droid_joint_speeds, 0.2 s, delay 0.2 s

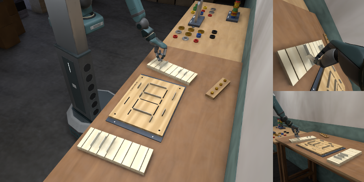R joints 82 41 112 -16 -21, 142 -572 77, -19 -16 -97, 41 -91 7, 0, tips 14 41 124, 17 53 125, 7 44 64. Torso joints 708. Base. Camera -782 -1143 769, 58 48 -66, 64 -77 0

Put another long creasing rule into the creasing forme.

[0.28, 0.26, -0.51, 0.16, -0.01, 1.00, 0.000, 0.000, 0.000, 0.000, 0.000, 0.000, 0.000, 0.000, 0.000, 0.000, 0.000, 0.000, 0.00]
